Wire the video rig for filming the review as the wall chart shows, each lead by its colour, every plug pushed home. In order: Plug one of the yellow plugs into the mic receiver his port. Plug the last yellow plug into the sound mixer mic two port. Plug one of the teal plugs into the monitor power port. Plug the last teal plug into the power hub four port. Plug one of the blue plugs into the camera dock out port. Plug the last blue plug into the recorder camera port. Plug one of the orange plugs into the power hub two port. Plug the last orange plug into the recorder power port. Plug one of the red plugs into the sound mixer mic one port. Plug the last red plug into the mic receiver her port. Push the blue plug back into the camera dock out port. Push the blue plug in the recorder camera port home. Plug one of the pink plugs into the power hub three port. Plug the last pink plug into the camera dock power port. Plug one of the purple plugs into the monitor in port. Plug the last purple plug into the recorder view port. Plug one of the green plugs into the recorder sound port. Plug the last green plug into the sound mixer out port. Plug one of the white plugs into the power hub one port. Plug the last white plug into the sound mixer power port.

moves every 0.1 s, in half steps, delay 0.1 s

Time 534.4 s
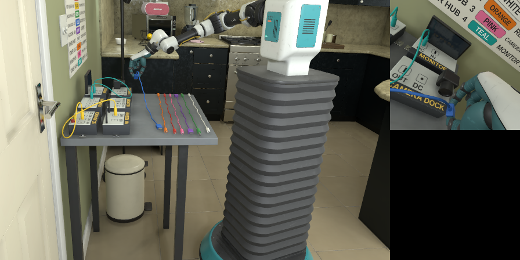C520 R425595703493599492400493499005t513534623i522562625m507545562r489543555l478542551e530528724

R478482501464504499500t506512496i496487495m500501499
R483484500469504499500t508509498i493489496
R488488497477502500500i498489496
R493490498483502500500t504511497i500490497m500500501
R498492497
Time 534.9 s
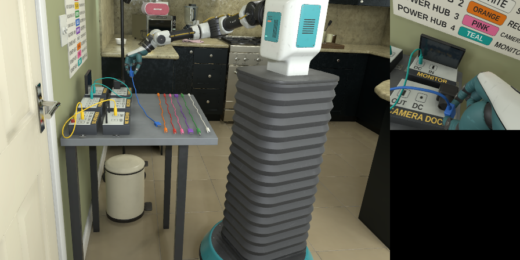C520 R420592703493595470400493503008t518532624i515563624m507546562r489543555l478542551e528533722

Rt499512496
R503496498500500500500t499513496i502488497
hold
hold
B499499501
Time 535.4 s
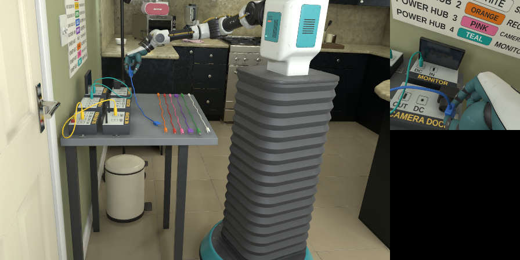C520 R420592703493594467400494504007t517533624i515563625m507545562r489543555l478542551e528534721

B495497506
B488492515
B481487524
B476482531
B472479537
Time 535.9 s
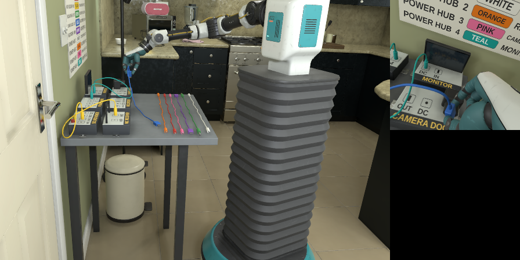C520 R418592700494594467400494499007t517533624i515564625m507545562r489543555l478542551e526534723

Rt499512497i502487496 B468477542
B466476544
B466475545
B468476543
B471479538
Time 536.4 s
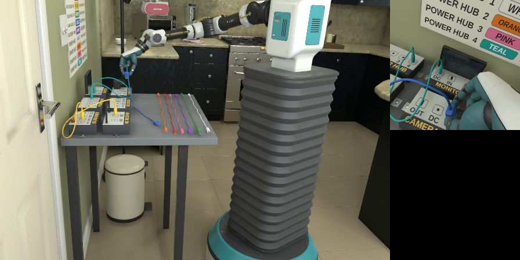C520 R416592692499594466402494484007t515533624i515564625m507545562r489543555l478542551e519534731

B475482533
B481486525
B487491517
B494496507
hold
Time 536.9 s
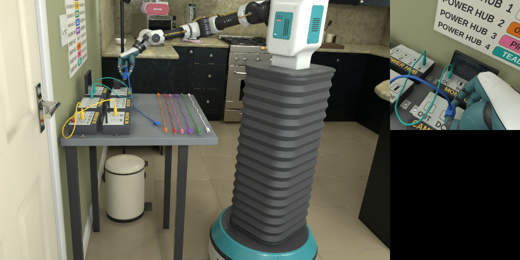C520 R415592687503594466404494474007t515533624i515564625m507545562r489543555l478542551e513534735

hold
hold
hold
hold
R503496500
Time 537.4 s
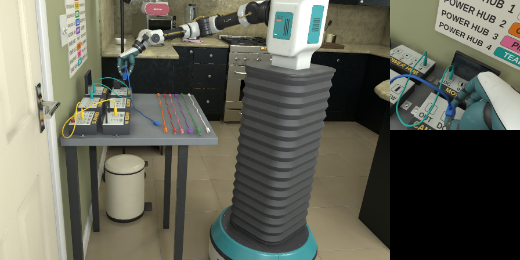C520 R415592686503594466404494474007t515533624i515564625m507545562r489543555l478542551e513534736

hold
hold
hold
R498496497493500498500
R492494493486502495500
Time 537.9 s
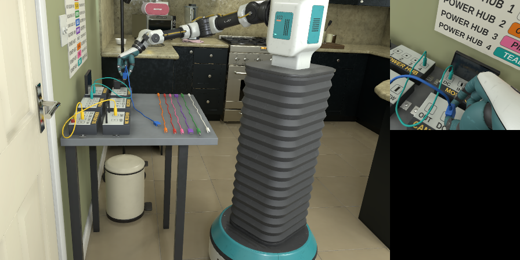C520 R415592686503594465404494475007t515533624i515564625m507545562r489543555l478542551e513535735

R486494488478502494500
R484494485474502492500
R481494484471502492500
R482494483473502491500
R486506485477502492500
